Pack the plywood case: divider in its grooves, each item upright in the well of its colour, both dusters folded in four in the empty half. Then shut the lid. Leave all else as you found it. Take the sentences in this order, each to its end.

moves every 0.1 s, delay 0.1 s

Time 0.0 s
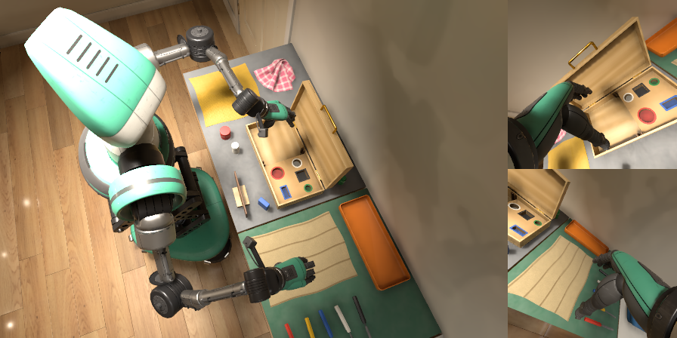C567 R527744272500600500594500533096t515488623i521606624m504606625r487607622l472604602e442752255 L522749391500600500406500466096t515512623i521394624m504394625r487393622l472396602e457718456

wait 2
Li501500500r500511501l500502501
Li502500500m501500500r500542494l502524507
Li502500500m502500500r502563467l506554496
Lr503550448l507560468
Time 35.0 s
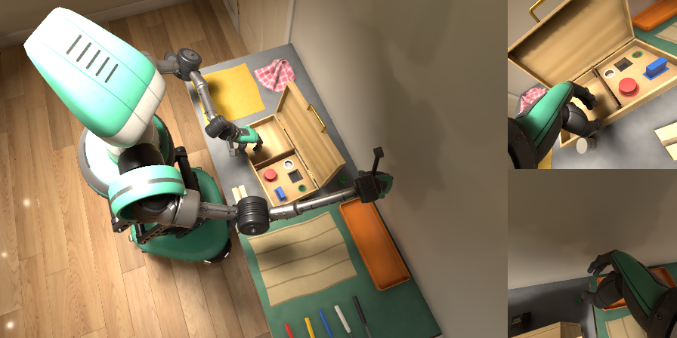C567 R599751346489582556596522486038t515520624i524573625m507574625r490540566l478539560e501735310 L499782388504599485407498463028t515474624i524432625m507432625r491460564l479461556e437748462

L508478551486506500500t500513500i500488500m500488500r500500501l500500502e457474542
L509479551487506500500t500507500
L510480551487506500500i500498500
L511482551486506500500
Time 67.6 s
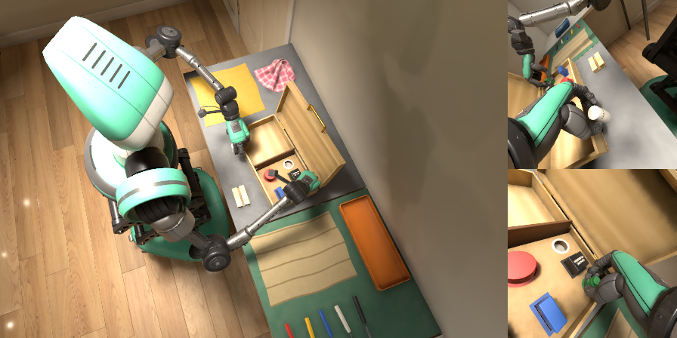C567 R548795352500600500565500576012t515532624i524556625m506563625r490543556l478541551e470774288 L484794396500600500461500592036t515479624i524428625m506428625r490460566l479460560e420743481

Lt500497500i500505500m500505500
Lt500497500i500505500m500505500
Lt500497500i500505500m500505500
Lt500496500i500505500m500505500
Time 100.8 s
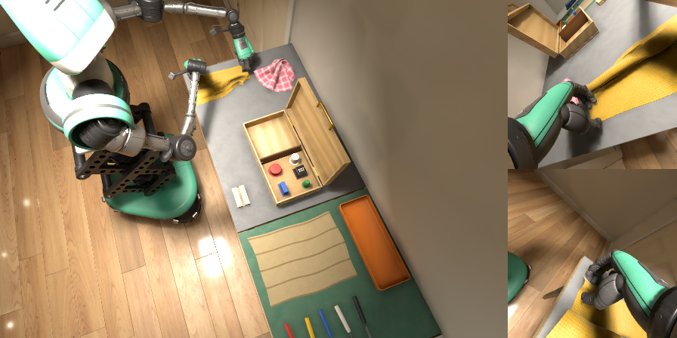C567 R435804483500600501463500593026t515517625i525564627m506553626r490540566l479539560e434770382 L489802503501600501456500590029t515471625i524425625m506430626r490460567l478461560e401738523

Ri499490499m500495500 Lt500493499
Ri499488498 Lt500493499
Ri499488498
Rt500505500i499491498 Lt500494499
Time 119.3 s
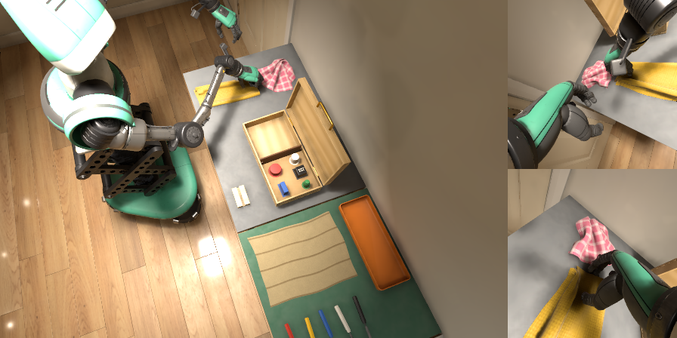C567 R499804475501600500597499526044t515517624i524576625m506576625r490540566l479539559e442760391 L475771515501600500406501534044t515483624i524424625m506424625r490459565l479461560e371723545

R500506499
Rt501500501
R500504499t501500501
hold
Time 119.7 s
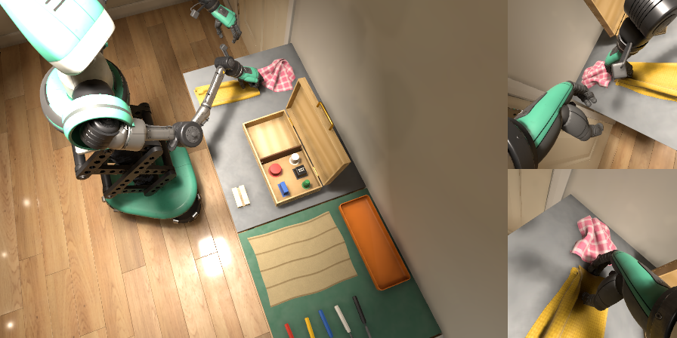C567 R499805475501600500596499526044t514517624i524576625m506576625r490540566l479539559e441760391 L474771515501600500406501534044t515483624i524424625m506424625r490459565l479461560e371723545

R500504498t501503500i500497500m500498500
R499503498t501505500i500495500m500495500
R498503498i500495500
R498503498t501505500i500495500m500495500
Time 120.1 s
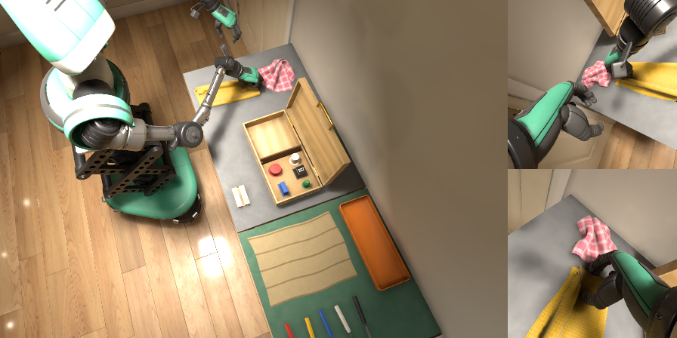C567 R499804475500600500596500526040t514518624i524574625m506574625r490540566l479539559e441760391 L474771515501600500406501534044t515483624i524424625m506424625r490459565l479461560e371723545

R498503498i500495500m500495500
R497503498t501504500i500495500m500495500
R497503498t501504500i500495500m500495500
R498503498t500504500i500495500m500495500
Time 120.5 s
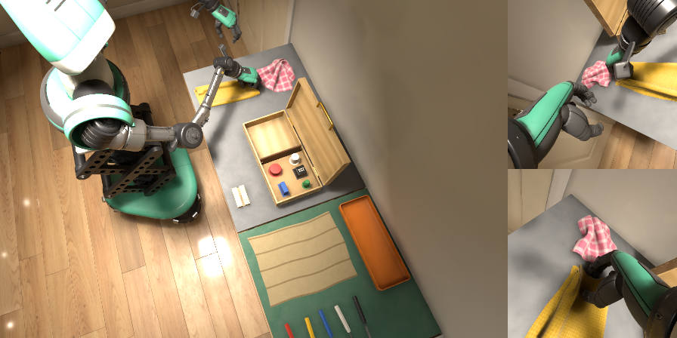C567 R498804475501600500596499526030t515523624i524567625m506568625r490540566l479539559e441761390 L474771515501600500406501534044t515483624i524424625m506424625r490459565l479461560e371723545

R498503498t500504500i500495500m500495500
R497503499t500504500i500494500m500495500
R497503499t500504500i500494500m500495500
R497503498t500504500i500494500m500495500
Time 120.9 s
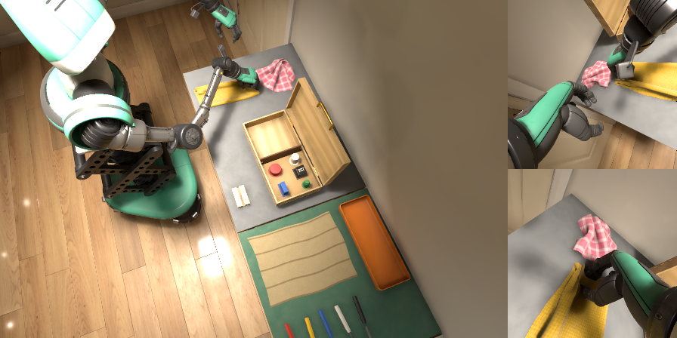C567 R497804474501600500597499526019t515527624i524561626m506562625r490540566l479539559e441762389 L474771515501600500406501534044t515483624i524424625m506424625r490459565l479461560e371723545

R497503498t501504501i500494500m500495500
R497503498t500504501i499494500m500495500
R497503498t500504500i499493499m500495500
R497503498t500506500i500493499m500495500
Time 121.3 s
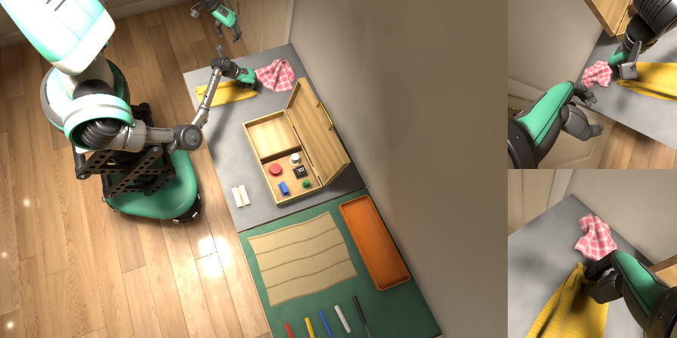C567 R496804474501600500596499526008t515532625i524554626m506556626r490540566l479539559e441762389 L474771515501600500406501534044t515483624i524424625m506424625r490459565l479461560e371723545

R498503498t500506500i500494499m500494500
Rm500494499
Rt501508498m500495498
Rt502522491i496488495m499488493r500500498l500501498
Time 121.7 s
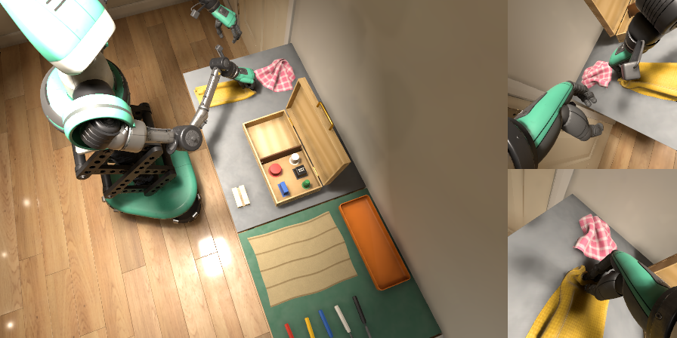C567 R495804474501600500596499526001t515535625i525550626m507552627r490540566l479539559e440763388 L475771515501600500406501534044t515483624i524424625m506424625r490459565l479461560e371723545

Rt504535484i493483492m498483490r500500497l501500497
Rt505539481i492482491m497481488r500500497l501501497
Rr500500497l501501497
Rt505538481r500500497
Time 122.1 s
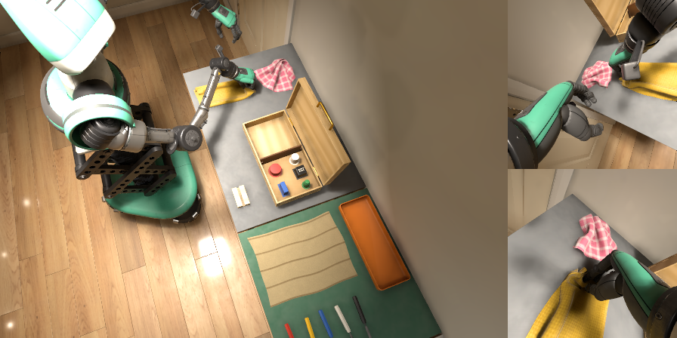C567 R495804474501600500596499526000t514536625i526548625m506550626r490540563l479539557e440763388 L474771515501600500406501534044t515483624i524424625m506424625r490459565l479461560e371723545

Rr500500497l500500498
R500499500500500500500r500500497l500500498
R500493499l500500498
R499486498r500501497l500501498
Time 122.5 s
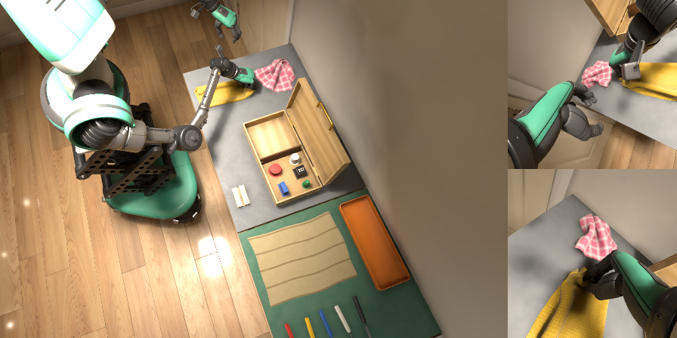C567 R495804474501600500597499526000t514537625i525549625m506550626r490540560l479540554e440763388 L474771515501600500406501534044t515483624i524424625m506424625r490459565l479461560e371723545

R499478498l500501498
R499474499
R500475499r499501499l500501499
R500479500
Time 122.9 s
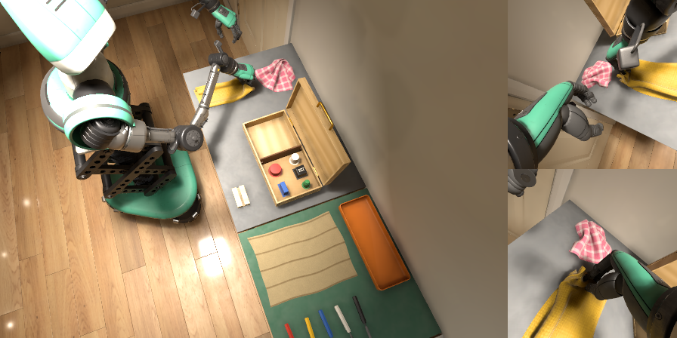C567 R495796473501600500597499526000t514537625i525548625m506550626r490541557l478541551e442761388 L475771515501600500406501534044t515483624i524424625m506424625r490459565l479461560e371723545

R500488500r500502499
hold
hold
hold
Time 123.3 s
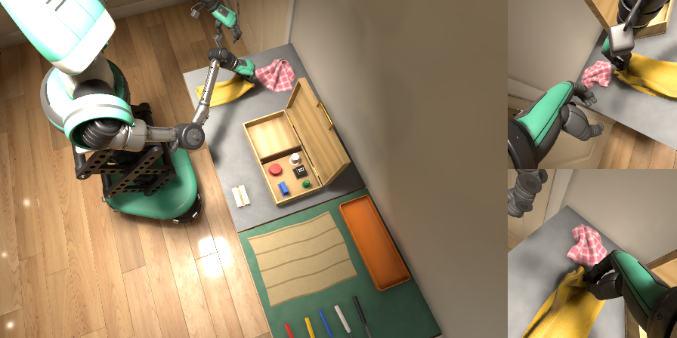C567 R495790473501600500597499526000t514537625i525548625m506550626r490543556l478542551e443760389 L475771515501600500406501534044t515483624i524424625m506424625r490459565l479461560e371723545

R495489498499492500500
R491479496499485500500
R489474494500482500500
R489474494500481501500e509493483
